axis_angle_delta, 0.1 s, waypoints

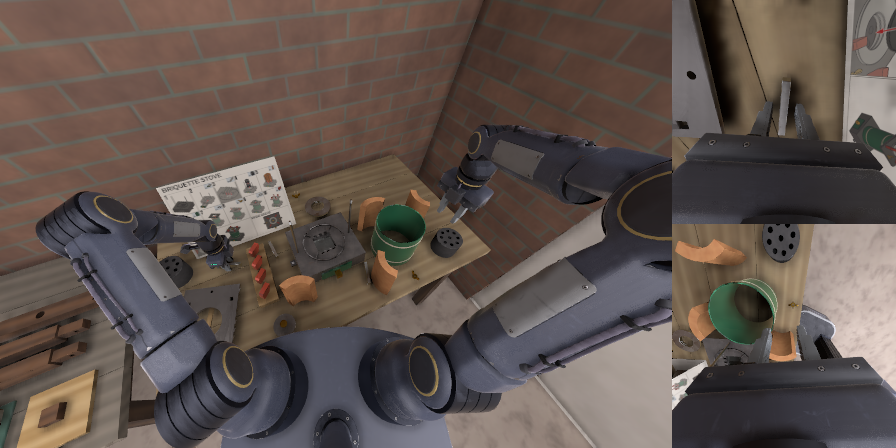R 426 -345 1105, 0 0 -100, -86 -51 0, 36. L 468 386 802, 0 0 -100, 100 6 0, 32. Base. Camera 45 -4 1592, 60 -4 -80, -6 -100 0

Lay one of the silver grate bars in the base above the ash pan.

right position: 0.0 0.0 0.0; rotation: -0.21 -0.02 0.98 0.3
left position: 0.0 0.0 0.0; rotation: 0.09 -0.99 0.15 0.1; gripper: 0.0
base: 0.0 0.0 0.0
